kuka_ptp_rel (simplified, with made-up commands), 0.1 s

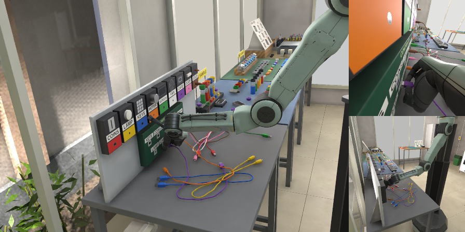R joints 36 26 59 -48 -72 125, 507 -504 895, 31 -42 -86, -77 -64 3, 1, tips 16 41 128, 25 70 131, 8 54 76, -14 51 67. Torso joints 781. Base. Camera 831 767 1550, -26 -89 -36, -95 31 -8

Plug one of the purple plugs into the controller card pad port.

PTP_REL {A1 0.05, A2 -0.17, A3 0.32, A4 0.04, A5 -0.06, A6 -0.15}
GRIP(0.0)
SET_thumb({thumb_x -3.7, thumb_y -13.1, thumb_z 9.8})
SET_index({index_x -3.5, index_y 13.0, index_z 12.1})
